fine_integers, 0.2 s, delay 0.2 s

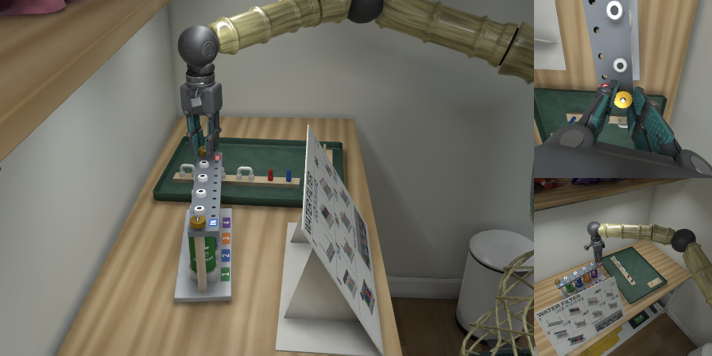R 933 -140 1002, 0 1 -100, 94 -35 0, 25. Base. Camera 815 1047 1557, -2 -88 -48, -100 2 0
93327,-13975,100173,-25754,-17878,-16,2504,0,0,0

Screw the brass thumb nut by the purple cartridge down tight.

93308,-13996,100127,-30824,-5855,22,9,-19,6,-1
